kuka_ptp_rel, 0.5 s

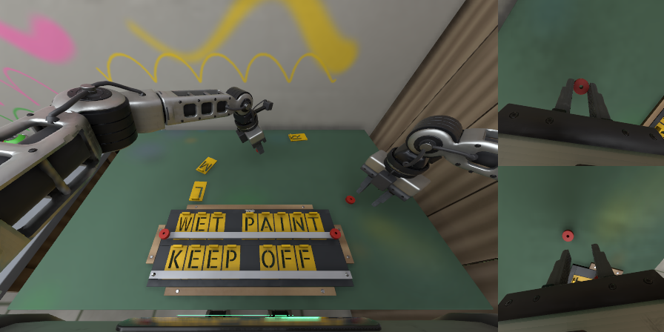R joints 61 77 -75 119 -101 82 101, 352 -334 89, 0 0 -100, -86 -51 0, 37. L joints 83 6 -102 58 -84 56 -17, 562 -37 71, 14 -31 -94, -92 -39 -1, 25. Torso joints 484. Base. Head 0 50. Camera 117 0 493, 65 0 -76, 0 -100 0

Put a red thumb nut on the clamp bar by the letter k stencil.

L: PTP_REL {A1 1.47, A2 22.24, A3 0.64, A4 32.66, A5 1.78, A6 4.75, A7 -24.69}
L: GRIP(0.4)
